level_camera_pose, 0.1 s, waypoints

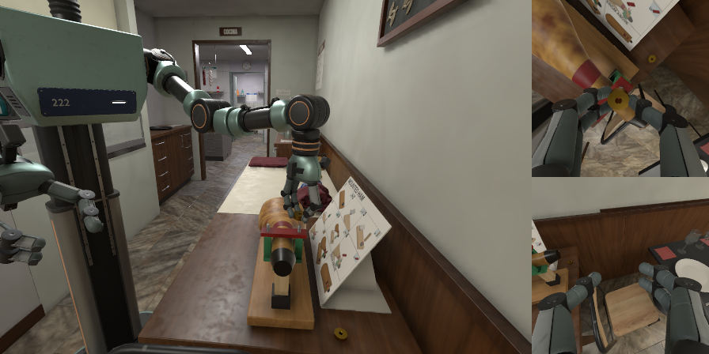R -253 165 277, 79 51 -34, -36 -7 -93, 52, tips 0 -36 145, 12 34 147, -12 34 147. L 85 258 537, -1 100 3, 55 3 -83, 19, tips 0 18 145, 12 -19 146, -12 -17 146. Base. Camera 556, 0 30 95, 100 -1 0
R437541319579551466464493407052t500500500i500500500m500500500 L521565384499600503555503417019t500500500i500500500m500500500 B500500500

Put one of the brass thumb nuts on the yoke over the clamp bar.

R437541319579551466464493407053 L521568384499600502555502417005t500485494i500513496m500512496 B500500499
